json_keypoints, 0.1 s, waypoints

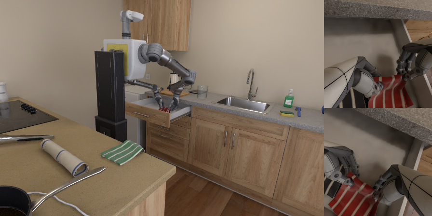R 568 -84 839, -66 23 -71, 73 -3 -69, 0, tips 17 42 134, 25 58 135, 6 58 135, -11 53 132. L 564 4 830, -59 -55 -59, -72 4 69, 0, tips 18 -44 133, 25 -59 135, 7 -59 135, -11 -54 132. Base. Camera -1019 -1088 1400, 79 55 -28, 58 -82 4
{"right": {"points": [647.9, -112.0, 923.9, 561.1, -83.7, 845.4, 575.7, -84.3, 831.7], "thumb": [17.2, 42.1, 134.1], "index": [25.2, 58.2, 135.3], "middle": [6.5, 58.0, 135.1], "ring": [-11.1, 52.9, 131.7]}, "left": {"points": [634.6, 70.3, 900.9, 556.7, 4.4, 836.9, 571.2, 3.7, 823.1], "thumb": [17.6, -44.3, 133.1], "index": [25.1, -59.0, 135.1], "middle": [6.9, -59.4, 135.1], "ring": [-11.2, -53.5, 131.6]}, "base": [0.0, 0.0, 0.000]}

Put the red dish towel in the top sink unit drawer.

{"right": {"points": [665.7, -111.5, 910.8, 577.6, -83.6, 833.6, 591.9, -84.2, 819.7], "thumb": [18.1, 49.0, 132.2], "index": [24.7, 55.6, 134.4], "middle": [6.3, 55.5, 134.0], "ring": [-11.1, 53.8, 131.7]}, "left": {"points": [650.8, 73.5, 887.6, 574.1, 4.4, 825.7, 588.4, 3.8, 811.7], "thumb": [17.6, -52.2, 131.1], "index": [23.9, -53.3, 132.9], "middle": [5.8, -56.7, 134.1]}, "base": [-0.4, 0.2, 0.001]}
